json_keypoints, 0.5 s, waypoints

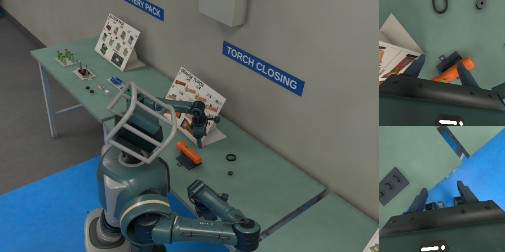R 344 -63 92, 41 -2 -91, -5 -100 0, 72. L 422 434 125, 20 9 -98, -48 -86 -18, 79. Base. Camera -80 -1100 1339, 22 79 -58, 97 -23 5
{"right": {"points": [294.6, -61.2, 201.2, 346.4, -17.2, 92.1, 342.2, -109.1, 91.9]}, "left": {"points": [398.6, 422.8, 242.1, 398.1, 391.6, 116.1, 446.0, 476.4, 133.8]}, "base": [0.0, 0.0, 0.000]}

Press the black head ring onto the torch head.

{"right": {"points": [294.7, -61.2, 201.1, 346.4, -17.2, 92.0, 342.2, -109.1, 91.8]}, "left": {"points": [497.7, 376.4, 220.0, 465.7, 384.7, 94.4, 549.7, 432.8, 115.2]}}
